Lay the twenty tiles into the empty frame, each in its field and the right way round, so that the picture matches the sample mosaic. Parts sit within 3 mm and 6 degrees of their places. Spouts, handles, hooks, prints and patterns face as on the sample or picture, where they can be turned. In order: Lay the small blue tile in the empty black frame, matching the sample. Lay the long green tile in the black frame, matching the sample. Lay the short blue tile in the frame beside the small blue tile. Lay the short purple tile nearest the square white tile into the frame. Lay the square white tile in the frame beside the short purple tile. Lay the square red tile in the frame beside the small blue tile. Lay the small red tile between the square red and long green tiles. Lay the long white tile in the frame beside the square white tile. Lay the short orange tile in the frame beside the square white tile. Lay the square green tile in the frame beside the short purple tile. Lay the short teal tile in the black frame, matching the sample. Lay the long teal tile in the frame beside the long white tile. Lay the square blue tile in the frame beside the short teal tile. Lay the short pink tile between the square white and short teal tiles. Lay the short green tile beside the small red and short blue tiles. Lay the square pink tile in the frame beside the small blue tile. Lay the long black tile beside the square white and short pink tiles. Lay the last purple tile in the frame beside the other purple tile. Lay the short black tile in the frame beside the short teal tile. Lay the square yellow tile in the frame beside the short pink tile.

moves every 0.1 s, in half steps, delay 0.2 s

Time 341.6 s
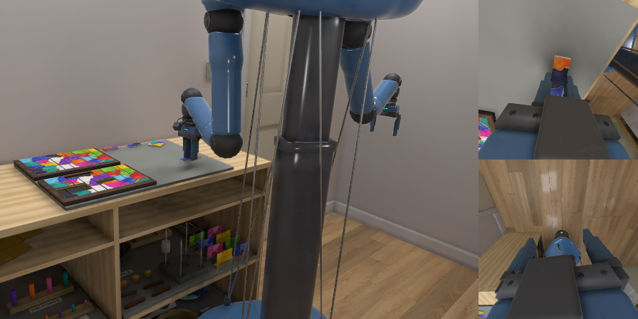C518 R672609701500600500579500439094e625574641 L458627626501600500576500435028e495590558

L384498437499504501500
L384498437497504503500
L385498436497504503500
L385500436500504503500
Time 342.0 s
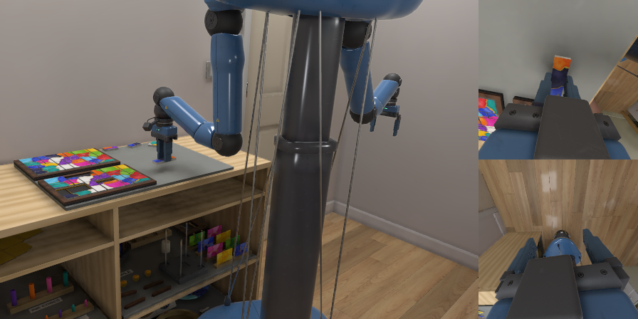C518 R672608701500600500579500439094e625574641 L434626613501600501574499432028e494591567

L385500436500504503500
L385498436499504501500
L384498437499504501500
L384500437499504501500
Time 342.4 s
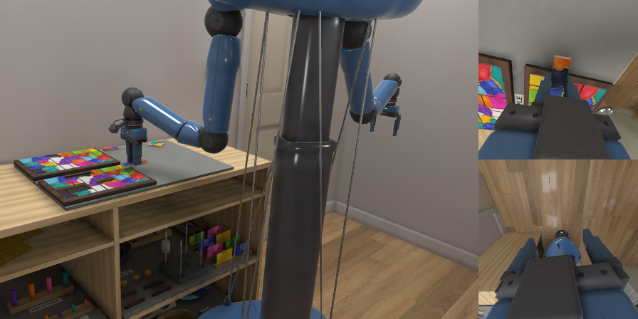C518 R672608701500600500579500439094e625574641 L410626599500600501572500430028e481592574

L388500439499504501500
L401500446499504501500
L417502455
L443502469500502503500
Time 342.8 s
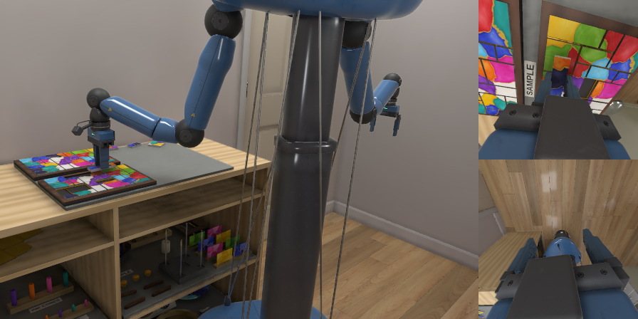C518 R672608701500600500579500439094e625574641 L385626586501600500569500428028e461588575

L465502481
L485506493500502500500
L494508497
hold
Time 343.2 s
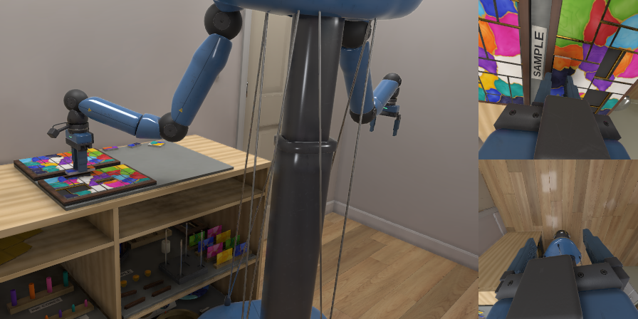C518 R672608701500600500579500439094e625574641 L372627578500600500568500427028e450584574

L500500500
hold
hold
L500506500
L500512500
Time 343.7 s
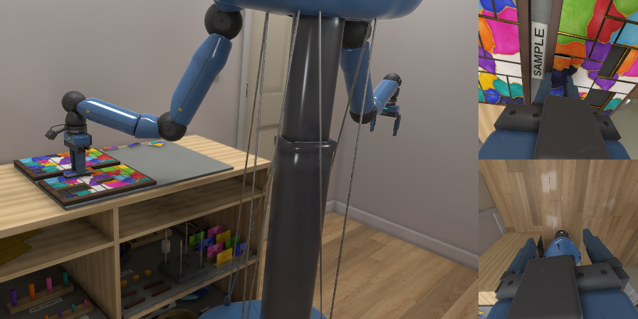C518 R672608701500600500579500439094e625574641 L371628578500600500568500427028e450584574

L500512500
L500506500500500500510
L500502500
hold
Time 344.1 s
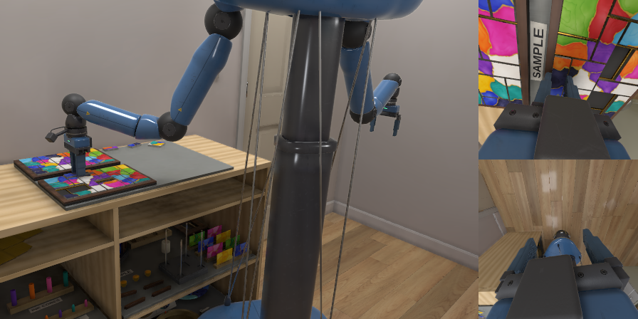C518 R672608701500600500579500439094e625574641 L371631578500600500568500427028e450584574

hold
hold
L500492500
L501484501
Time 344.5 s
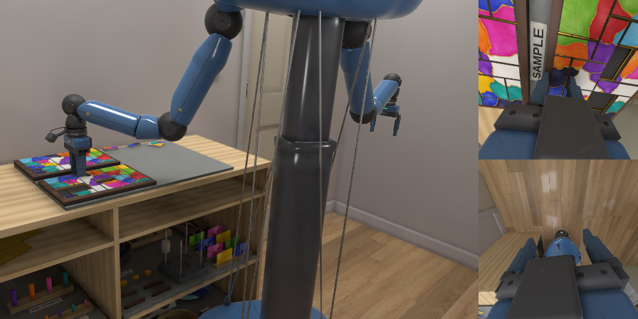C518 R672608701500600500579500439094e625574641 L371631578500600500568500427038e450584574

L500482511500494500500
L501486527500486500532
L502488551500476500500
L501490574500464500500
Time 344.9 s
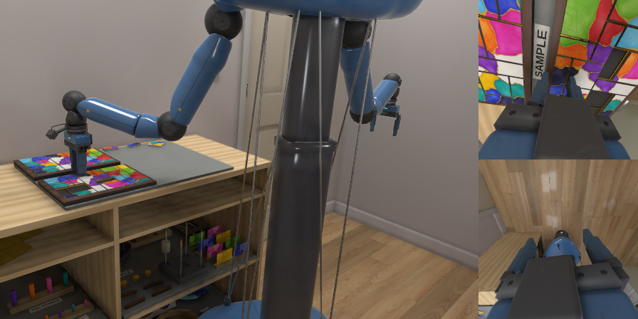C518 R672608701500600500579500439094e625574641 L371628580500600500570500429038e450583574

L500492598500454500500
L501496613500446500500
L502498617500442500500
L502498617500440500500
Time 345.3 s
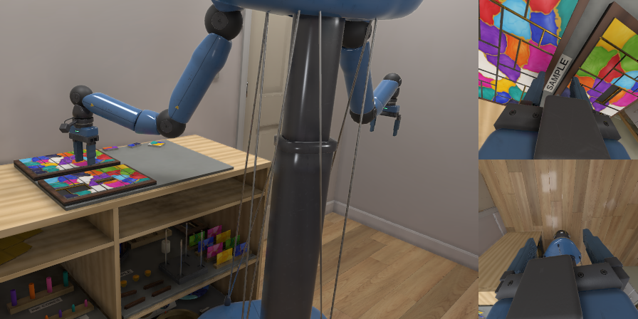C518 R672608701500600500579500439094e625574641 L371626598500600500588500452059e448583580

L502500617501440501500
L501500619501440501500
L502500620501442499500
L502500620501442499500
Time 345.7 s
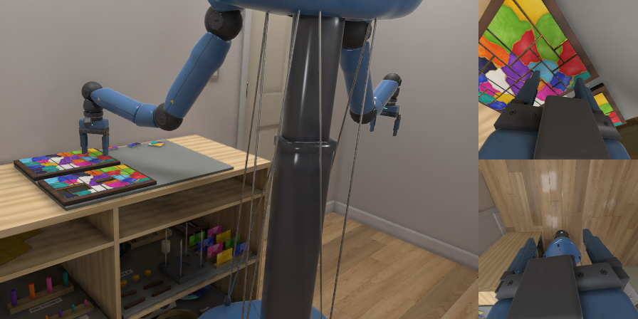C518 R672608701500600500579500439094e625574641 L372626624500600499600500495070e445579590

L501500619501440501500
L501502616501442501500
L501506602501450501500
L501508582501458501500
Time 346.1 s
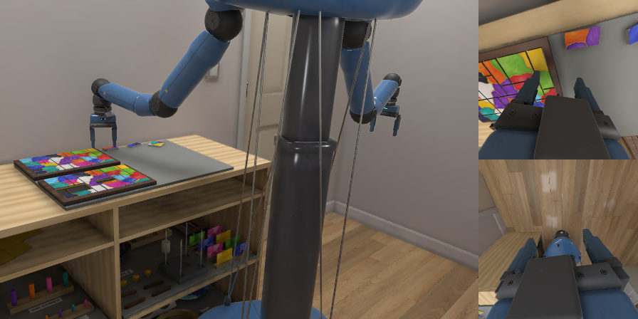C518 R672608701500600500579500439094e625574641 L372626650500600499592500539070e439571604

L502508557500470500500
L499510534501482499500
L498510516503492500500
L500510503
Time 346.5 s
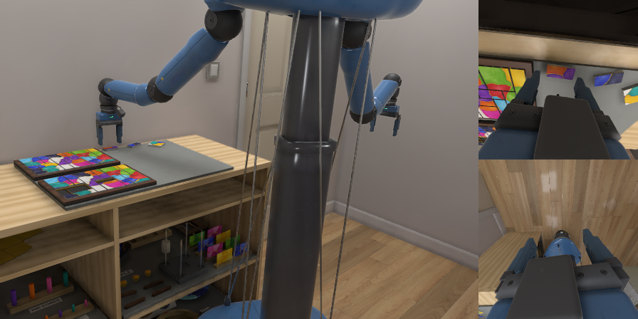C518 R672609701500600500579500439094e625574641 L373628666500600499578500562070e434560616

L501506499500500500500
hold
hold
hold
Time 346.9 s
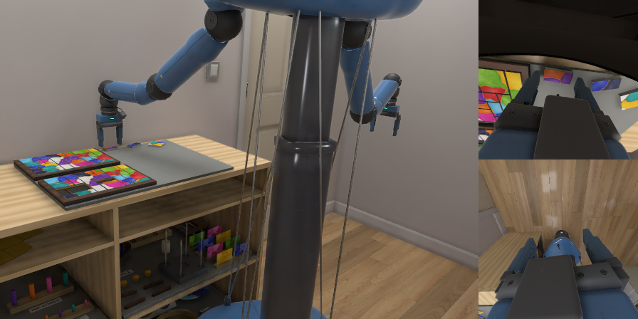C518 R672608701500600500579500439094e625574641 L372630667500600500577500564070e433558617

L500510500
L499518499
L499516499
L500510500501500501484
L500506500
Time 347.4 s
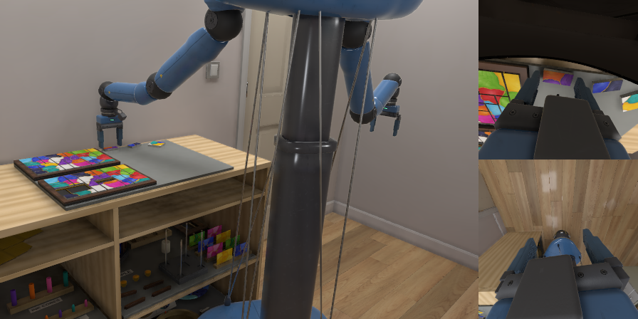C518 R672608701500600500579500439094e625574641 L372632667500600500577500564070e433557617

L501502499500500500500
hold
hold
hold
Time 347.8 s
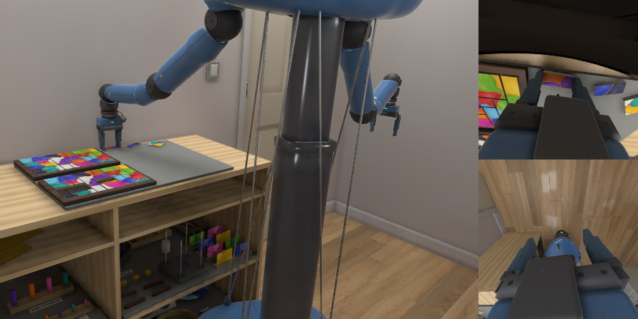C518 R672608701500600500579500439094e625574641 L372634667500600500577500564060e433558617

L500498500500500500493
L500488500500500500504
L501478499500498500500
L502474490500492500500
L506474477500480500500
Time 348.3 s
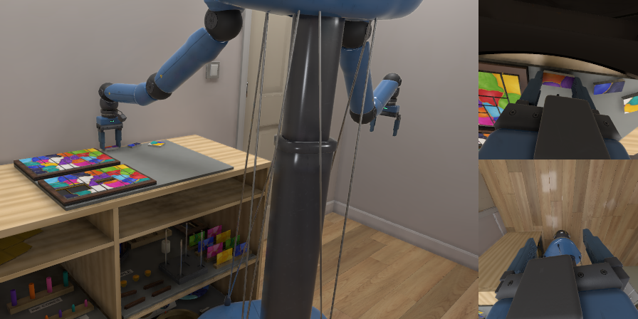C518 R672608701500600500579500439094e625574641 L372632667500600500577500564059e433558617

L511476456500460500500
L515482435500442500500
L519488415500424500500
L522494404499410499500
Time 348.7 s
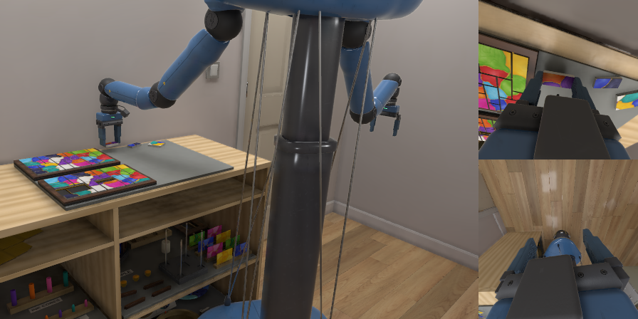C518 R672609701500600500579500439094e625574641 L374627660500600500560500580059e437565612

L523498397499406499500
L523500397500406500500
L526500397500404500500
L525500399500404500500
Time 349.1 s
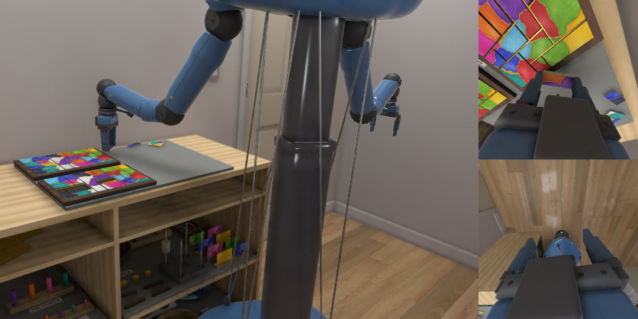C518 R672608701500600500579500439094e625574641 L379626639500600500498500600059e445577599

L523500397499404499500
L523500397499406499500
L525500399500406500500
L525500399500404500500
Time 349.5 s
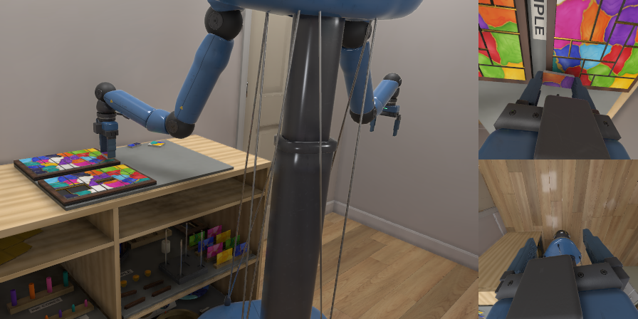C518 R672608701500600500579500439094e625574641 L384626617500600500432500573059e455584587

L525500399499404499500
L523500400499406499500
L525500399500406500500
L524502401499408501500
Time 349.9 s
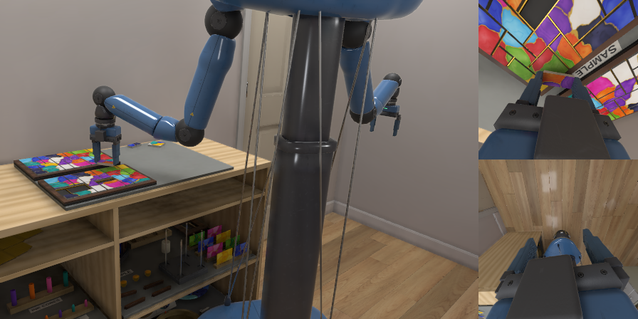C518 R672608701500600500579500439094e625574641 L390626595500600500400500510059e464588578

L521504413497418500500
L517504428499432499500
L511502451500452500500
L506504469500472500500
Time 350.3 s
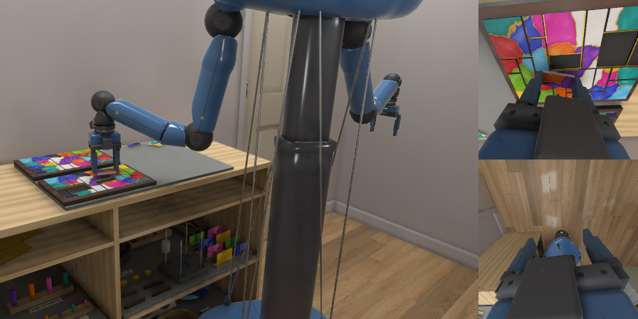C518 R672608701500600500579500439094e625574641 L395626574500600500415500447059e471590573

L503508486499488499500
L500510497
hold
hold
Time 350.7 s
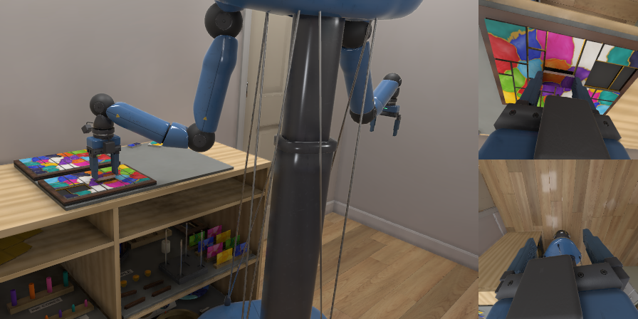C518 R672608701500600500579500439094e625574641 L396628569500600500427500432059e473591571

hold
L500506500
L500512500
L500512500
L500508500500500500511
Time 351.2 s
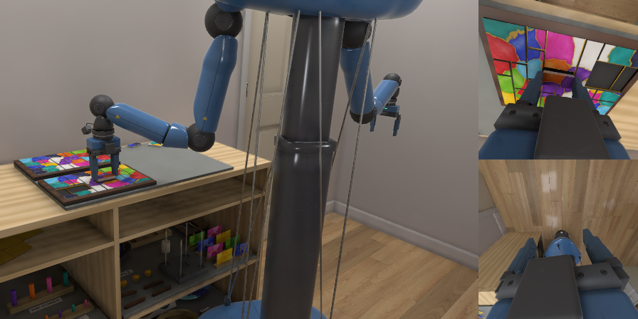C518 R672608701500600500579500439094e625574641 L396629569500600500427500432059e473591571

hold
hold
hold
hold
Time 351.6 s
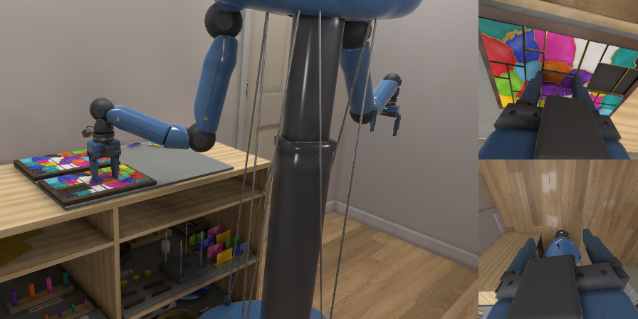C518 R672608701500600500579500439094e625574641 L396631569500600500427500432059e474591572

hold
hold
L500492500
L500484503
L500482511500504500500
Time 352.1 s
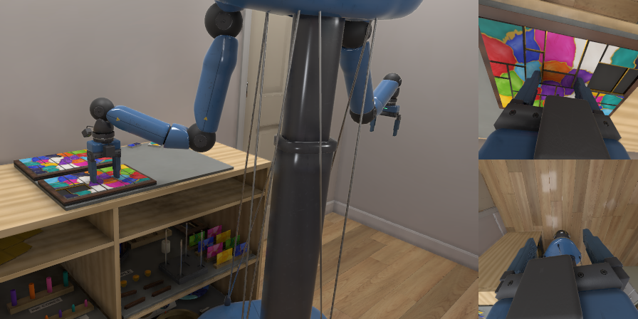C518 R672608701500600500579500439094e625574641 L396631569500600500427500432070e474591572

L498486527500510500468
L498488555500518500500
L497490581500526500500
L497492606500534500500
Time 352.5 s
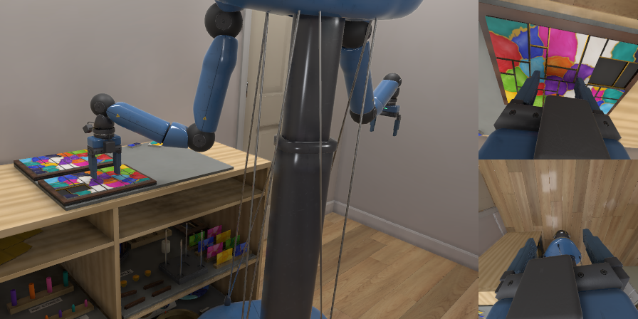C518 R672608701500600500579500439094e625574641 L396628572500600500424500435070e473591572

L495496624500540500500
L495498630501542501500
L495500633503542500500
L493500631501542499500
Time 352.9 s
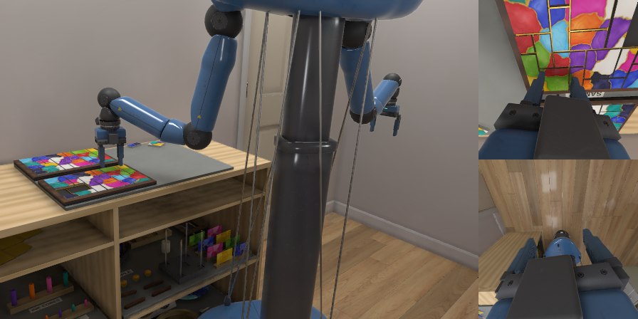C518 R672608701500600500579500439094e625574641 L395626594500600499411500455044e470590576

L495500633501542499500
L495500633503542500500
L493500631503542500500
L493498631501542501500
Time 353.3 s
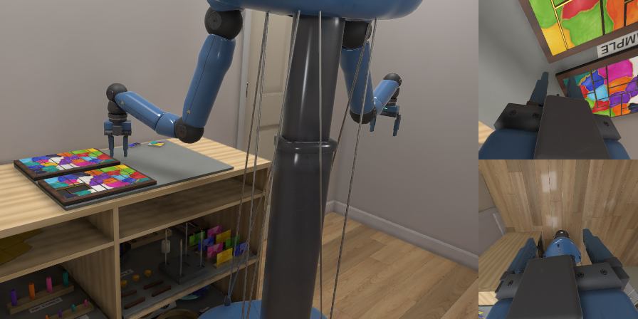C518 R672608701500600500579500439094e625574641 L394626623500600499401500485038e462587586

L495498633501542501500
L495502633503542500500
L493504629501542499500
L494504614500538500500
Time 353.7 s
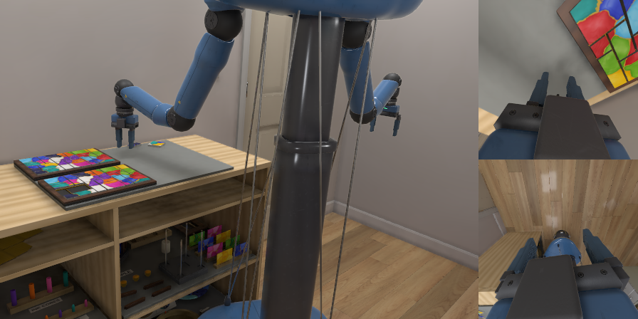C518 R672608701500600500579500439094e625574641 L393626652500600499402500517038e453580601

L494506595501530501500
L495510564503520500500
L496510537503512500500
L498510516503506500500
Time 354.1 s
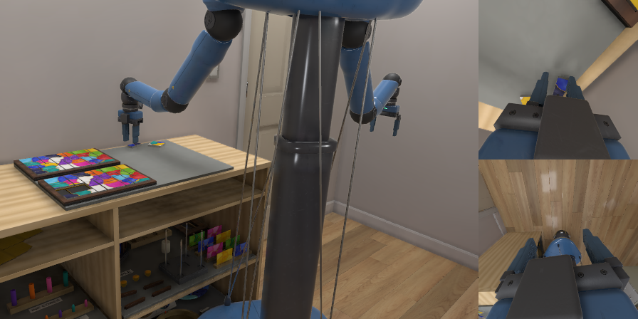C518 R672609701500600500579500439094e625574641 L392628677500600499410500544038e446568618

L499510504
hold
hold
hold
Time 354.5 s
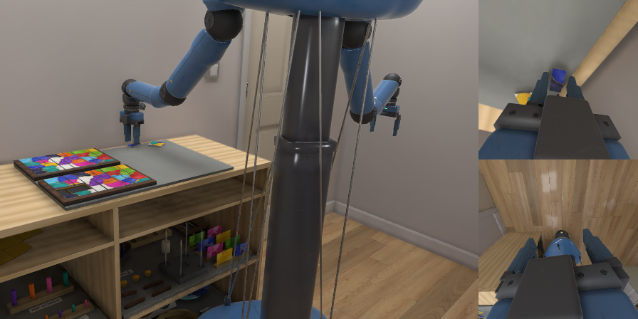C518 R672608701500600500579500439094e625574641 L392630682500600500413500549038e444564622

hold
L500510500
L501518499
L501518499
L500512500500500500484
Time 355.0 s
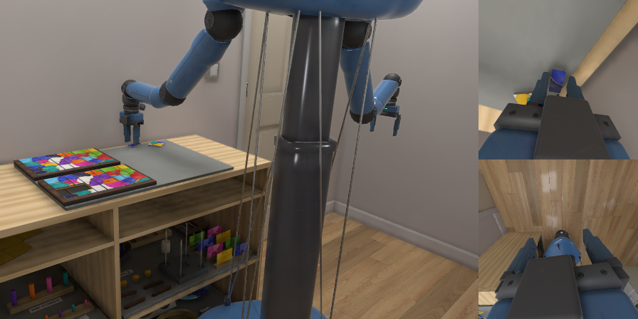C518 R672608701500600500579500439094e625574641 L392631682500600500413500549038e444564622

L500506500
hold
hold
hold
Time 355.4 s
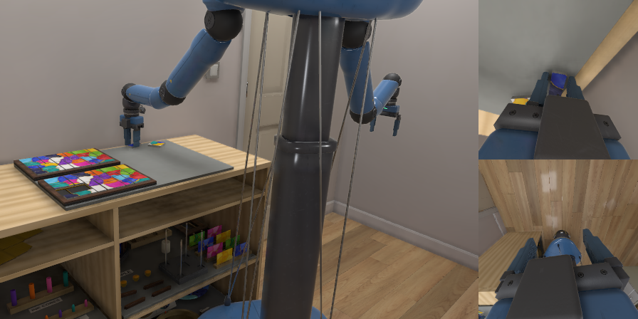C518 R672608701500600500579500439094e625574641 L392634682500600500413500549038e444563622

hold
L499498499
L499488499500500500493
L499478499500502500504
L499474487500506500500
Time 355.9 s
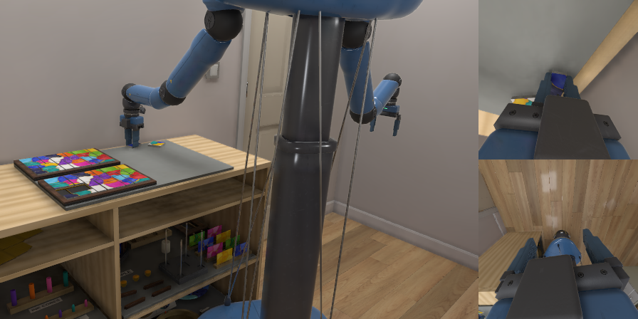C518 R672608701500600500579500439094e625574641 L392634681500600500413500549028e444563622

L498472472500510500500
L493476446500520500500
L487480421500530500500
L482488395500540500500
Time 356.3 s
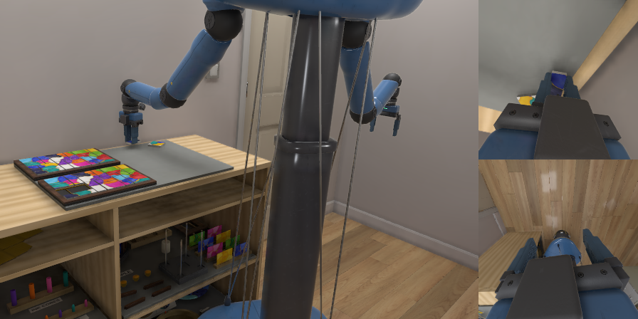C518 R672609701500600500579500439094e625574641 L391629679500600500415500553028e445566619

L480494378497548500500
L480498372497550500500
L480500372499550499500
L480500372499550499500
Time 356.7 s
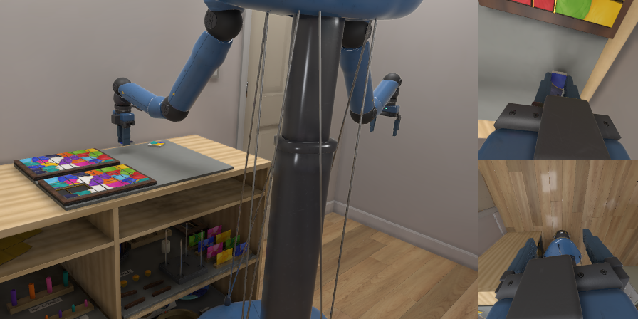C518 R672608701500600500579500439094e625574641 L388626657500600500434499575028e448576605

L480500372500550500500
L480500372499550501500
L480500372499550501500
L478500371497550500500
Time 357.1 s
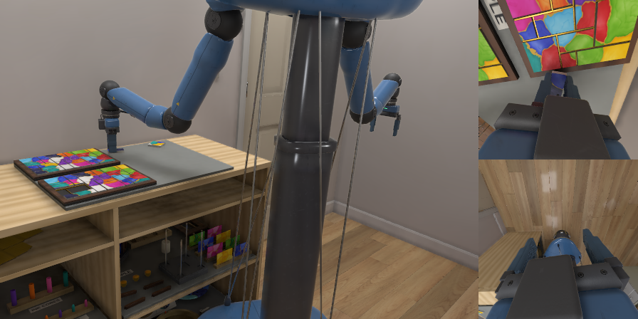C518 R672608701500600500579500439094e625574641 L383626629500600501466499594028e452583591

L480500372499550499500
L480500372500550500500
L478502371499550501500
L478500371497550500500
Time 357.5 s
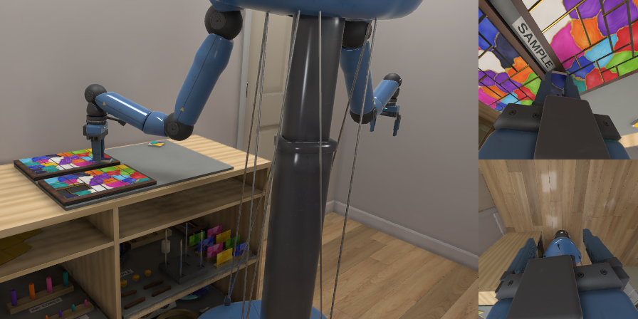C518 R672608701500600500579500439094e625574641 L379626601500600501504499600028e454585581

L477498372497550500500
L477500372499552501500
L478502374500550500500
L481502388499544499500
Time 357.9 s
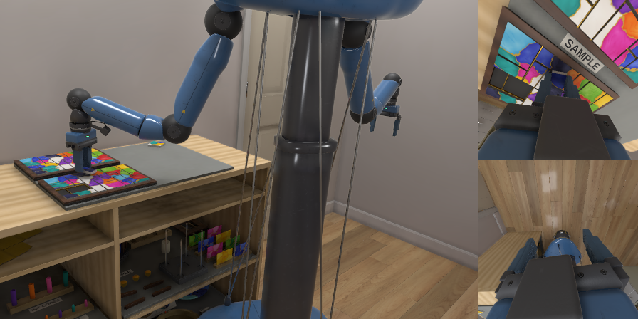C518 R672608701500600500579500439094e625574641 L375626573500600500541500591028e453585572

L483502408497536500500
L488504436499524501500
L494506462499516501500
L496506484
